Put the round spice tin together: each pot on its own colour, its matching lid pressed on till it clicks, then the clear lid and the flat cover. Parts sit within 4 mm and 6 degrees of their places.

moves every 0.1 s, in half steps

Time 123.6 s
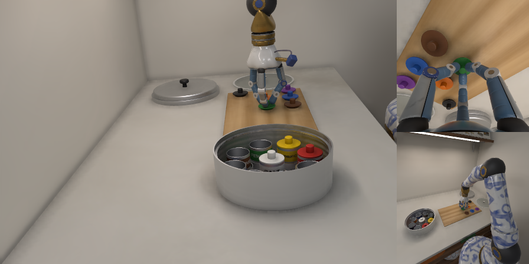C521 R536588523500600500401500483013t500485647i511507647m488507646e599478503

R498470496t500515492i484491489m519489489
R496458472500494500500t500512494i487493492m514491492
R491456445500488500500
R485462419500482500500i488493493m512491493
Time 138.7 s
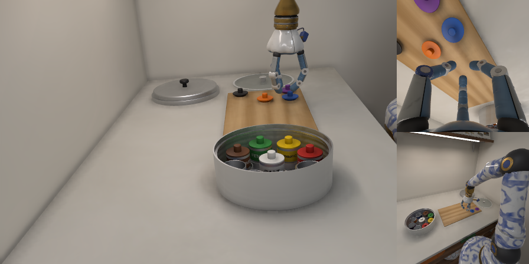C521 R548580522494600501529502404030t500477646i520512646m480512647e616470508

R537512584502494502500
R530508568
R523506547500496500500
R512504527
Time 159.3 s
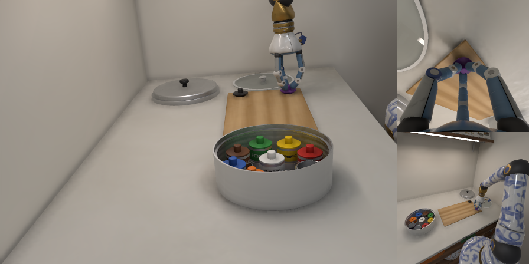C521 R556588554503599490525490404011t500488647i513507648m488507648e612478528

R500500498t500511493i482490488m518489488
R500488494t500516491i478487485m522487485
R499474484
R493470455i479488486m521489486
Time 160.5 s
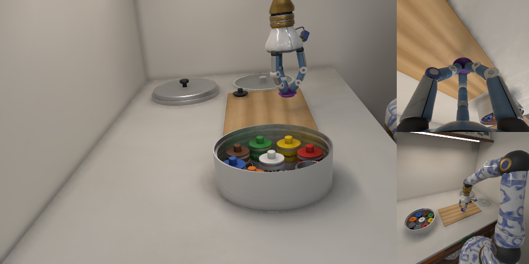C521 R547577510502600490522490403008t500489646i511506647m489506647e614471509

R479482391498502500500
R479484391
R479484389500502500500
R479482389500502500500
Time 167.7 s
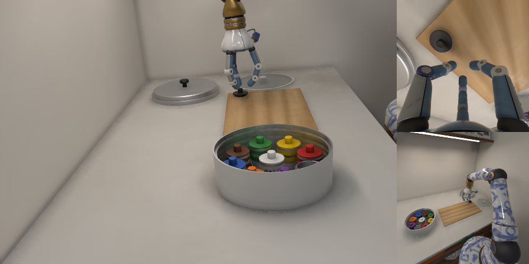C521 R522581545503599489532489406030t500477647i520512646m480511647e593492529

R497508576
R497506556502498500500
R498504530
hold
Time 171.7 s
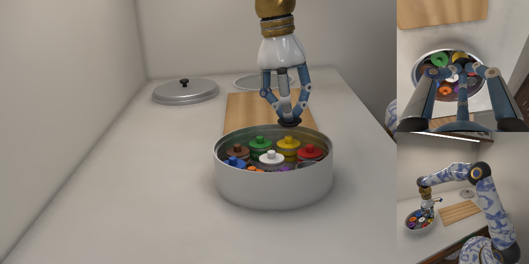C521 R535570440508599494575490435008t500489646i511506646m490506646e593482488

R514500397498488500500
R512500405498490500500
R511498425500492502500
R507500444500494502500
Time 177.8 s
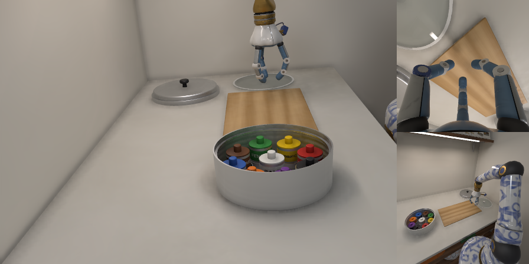C521 R543581557502600498526498403038t500473646i523514647m477513647e607481528

R503510610502514502500
R503510610502514502500
R501510608504514502500
R502510602504514502500
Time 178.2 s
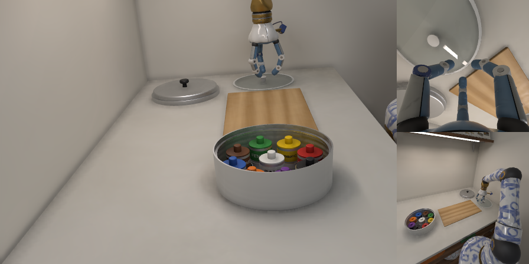C521 R544583580501600499515498401038t500473646i523514647m477513647e605489539

R500510594502512502500
R501508576502508502500
R501504554502506502500
R500502528
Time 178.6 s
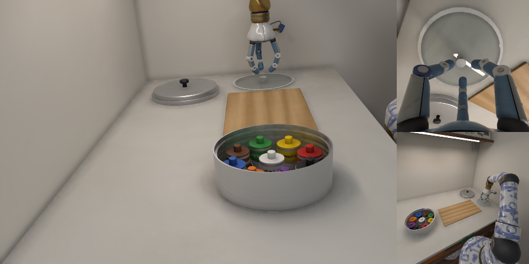C521 R544584597500600499508499400038t500473646i523514647m477513647e603497547

hold
hold
hold
hold
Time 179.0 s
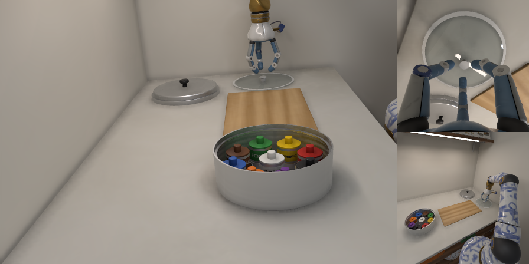C521 R544585598500600500508500400038t500473646i523514647m477513647e603498547

R500510494t500502500i498499500m503499500
R501522490t500505500i496497500m505497500
R498534492i496497500
R498538498t500505500i495497500m505497500e486510499
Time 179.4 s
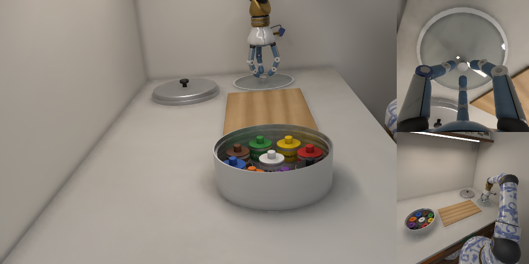C521 R544589597500600500508500400030t500477646i521511647m481511647e603498547

R500528500t500505500i495498500m505497500e488506497
R500510500502500500500t500505500i495498500m505497500e496502498
R502500500t500505500i495498500m505497500e500500502
Rt500499500i495497500m503499500
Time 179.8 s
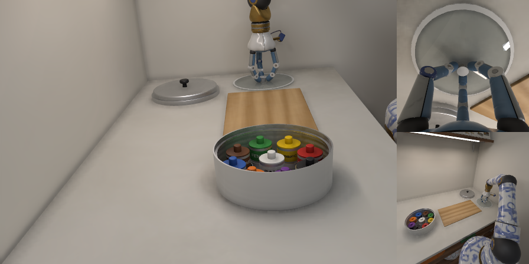C521 R544592597500600500508500400020t500481647i516509647m485509647e601499547

Rt500504498i494496497m506496497
Rt500513493i485491490m516491490
Rt500521489i477487483m525486482
R500498500t500522488i476486483m526486482
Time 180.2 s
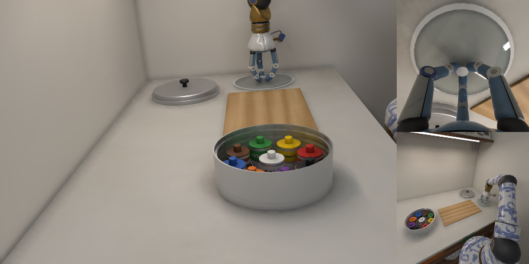C521 R544592597500600500508500400016t500483646i513508646m487507646e601499547

R500482500m525486483
R498466494t500520490
R496458464500502500500m524485483
R492458429
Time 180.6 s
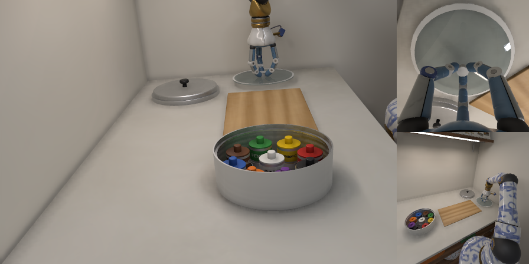C521 R544587594500600501507501400015t500483646i513508646m487508646e602496544

R490466403500502498500
R488476393498502498500
R489482387498504500500
R489482385
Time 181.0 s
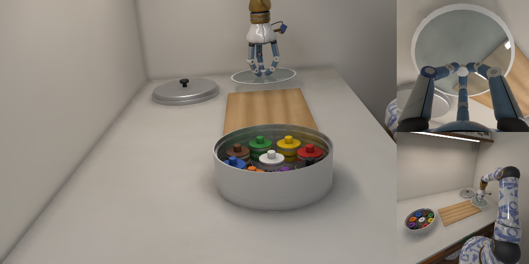C521 R541582572500600501505501400015t500483646i513508646m487508646e604485533

R491482385500502498500
R489482387500504498500
R489482387
R489482385498504500500
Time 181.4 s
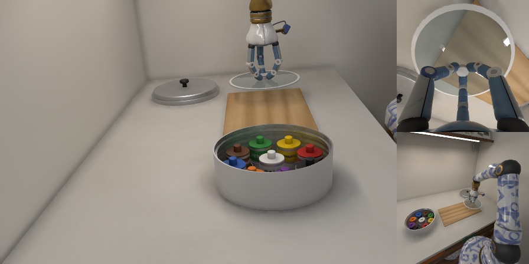C521 R538578548500600501503501400015t500483646i513508646m487508646e606478521

R489484385
R489484387498504500500
R487482389
R489482387498504498500
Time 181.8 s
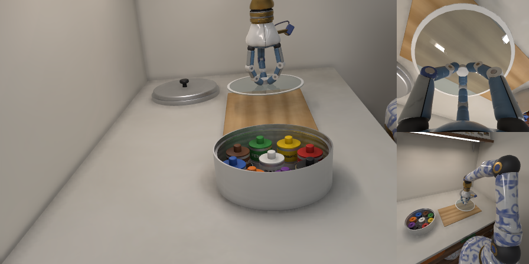C521 R535575524500600501500501400015t500483646i513508646m487508646e607475511

R489482387
R489484387500504500500
R487484387
R487484387498502500500t500520489i477485484m523484484
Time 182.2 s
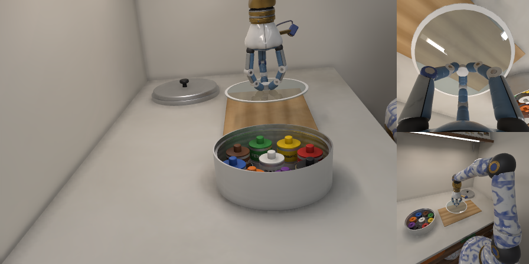C521 R533571500500600501497501400015t500483646i513508646m487508646e606474503

R489484387498504500500
R489486387
R489490385500504500500
R489492387
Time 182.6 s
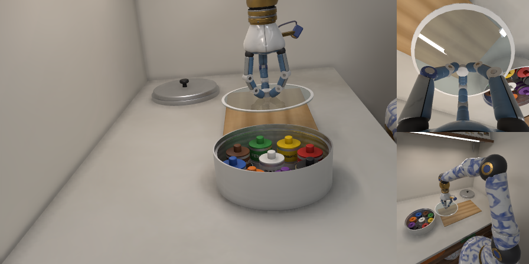C521 R530569476500600501495501400015t500483646i513508646m487508646e602475495

R487494387498504500500
R487494385
R489494385498502500500
R489494385500502502500
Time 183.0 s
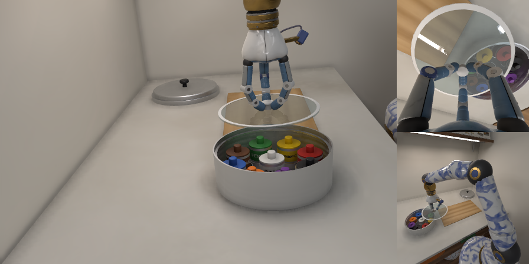C521 R527567452501600500493500400015t500483646i513508646m487508646e596480486

R489494391500504502500
R490496399
R493496419498502500500
R496498442
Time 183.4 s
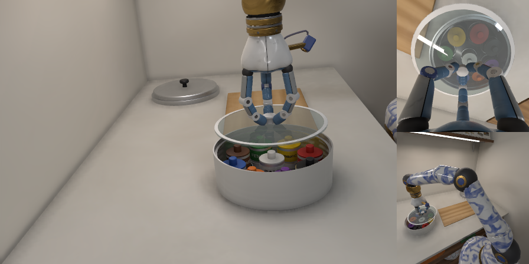C521 R524566431501600501490501400015t500483646i513508646m487508646e590488475

R496498470
hold
R500498500
hold
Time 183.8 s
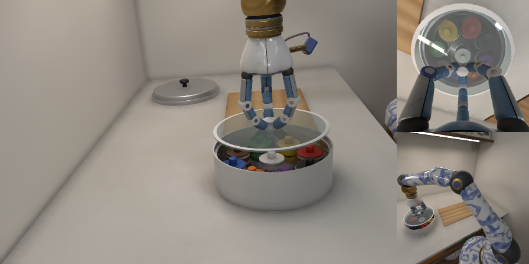C521 R524566427501600500490500400015t500483646i513508646m487507646e589490472

R500500500
R502508500500500502500i478484484m522483484
R504518500
R504524500502500502500
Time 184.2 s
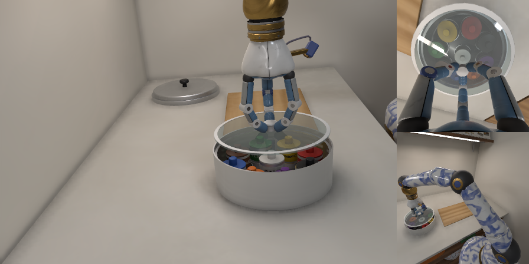C521 R524568427500600500490500400015t500483646i513508646m487507646e589489472

R500524500
R500522500
R500520500
R502518502
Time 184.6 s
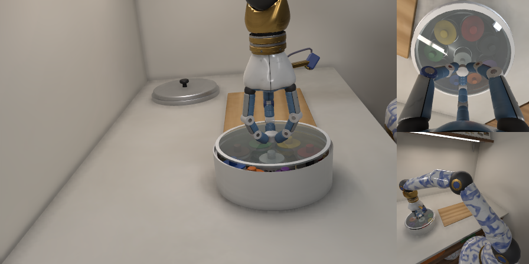C521 R524574427499600501490501400015t500483646i513508646m487507646e588490472

R500516500
R500514502
R500512500
hold
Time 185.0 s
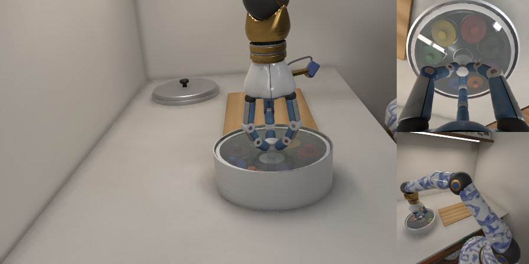C521 R524577427499600501490501400015t500483646i513508646m487507646e588491472

hold
Rt500516492i483488489m517487489
R500500500t500505498i494496497m506495497
Rt500499500i501500500m499500500
Rt500499500i501501500m499501500
Rt500499500i501501500m499501500
Rt500498500i502501500m498501500
R500500500t500494500i505503500m494504500
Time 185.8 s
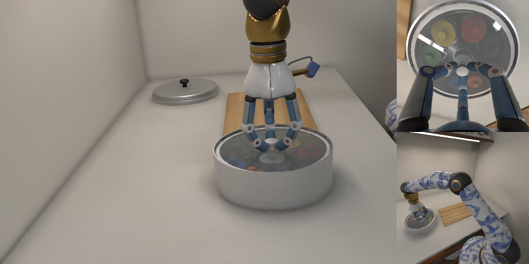C521 R524577427499600501490501400021t500480646i516509646m485509646e588491472

R500498500t500487500i512507500m487507500
R500494500t500486500i512507500m486508500
R500486502t500493500i507504500m493504500
R497470512500502502500t500500501
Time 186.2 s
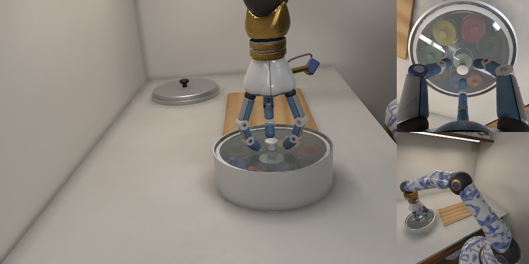C521 R524575427499600501490501400048t500467646i527516646m473516646e588491472

R492458528500504502500i499500501m501499501
R485464557502508504500t500502500
R475482587504512506500
R470492604504516508500
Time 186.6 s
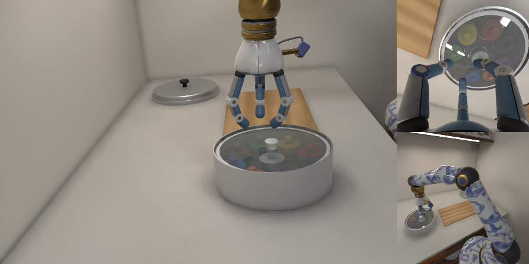C521 R520569441495600503483502401045t500470647i526515647m474515647e591486477

R470498606504516508500
R467500608504518508500
R467500608504518508500
R469502608504518508500
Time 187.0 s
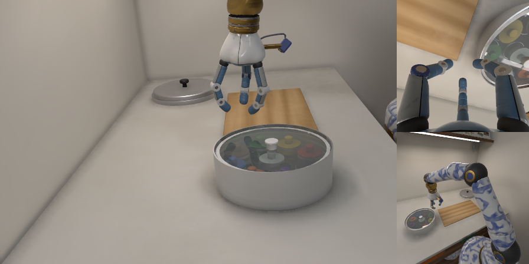C521 R514569461490599505472502404044t500470647i526515647m474515647e593483486

R470502606503518510500
R468506606501520512500
R468506606501520512500
R470506606503520510500
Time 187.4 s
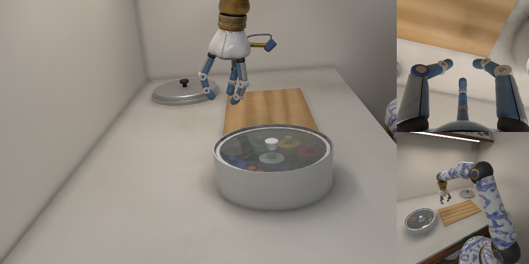C521 R507570487483598509457501410044t500470647i526515647m474515647e594482493

R470508606503518510500
R470508606501520512500
R468506606501520514500
R468506606501520514500
